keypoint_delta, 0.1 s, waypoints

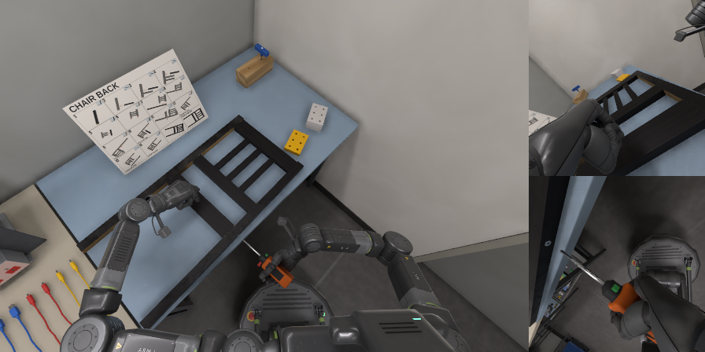R 56 923 55, -71 15 -68, 5 99 16, 0, tips 16 41 119, 19 55 121, 3 44 121, -12 48 119, -29 61 109. L -185 858 305, 30 94 17, -65 33 -68, 0, tips 21 -44 80, 17 -47 124, 6 -44 75, -10 -41 66, -22 -39 60. Base. Camera 930, 6 90 43, 100 -7 0

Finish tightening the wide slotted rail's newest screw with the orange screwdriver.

R500500500500500500500500500t504530484i501485494m502494497r500499500l500497499 L501501500498501500498501500t500501501i500499500m500500500r500500500l499500500 B500500500
